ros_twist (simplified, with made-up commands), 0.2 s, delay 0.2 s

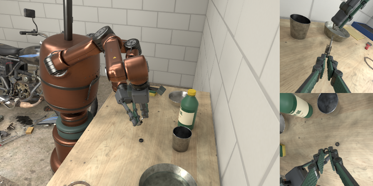R 656 -468 182, 8 36 -93, 18 -92 -34, 16. L 606 -424 84, 55 -71 -44, -73 -67 17, 8. Camera 782 -1191 713, -18 84 -51, 97 23 3

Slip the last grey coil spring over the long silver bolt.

right_twist: {linear: {x: -0.028, y: 0.012, z: -0.060}, angular: {x: 0.00, y: 0.00, z: 0.00}}
right_gripper: {position: 0.000}
left_twist: {linear: {x: 0.000, y: 0.000, z: 0.000}, angular: {x: 0.00, y: 0.00, z: 0.00}}
left_gripper: {position: 0.000}
